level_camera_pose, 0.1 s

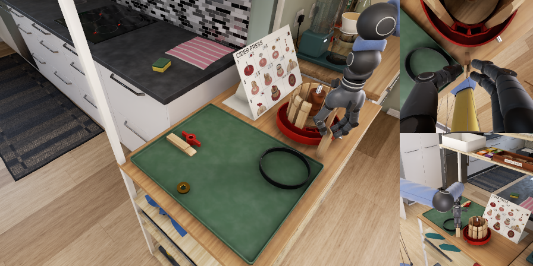R 442 600 633, 1 100 0, 100 -1 1, 18, tips 0 -21 177, 15 20 178, -15 19 178. Base. Camera 736, -1 69 72, 100 1 0
R610650408501600500600499501018t500500500i500500500m500500500 B500500500

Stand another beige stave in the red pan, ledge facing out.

R610650408501600500600499501009t500505500i500495500m500496500
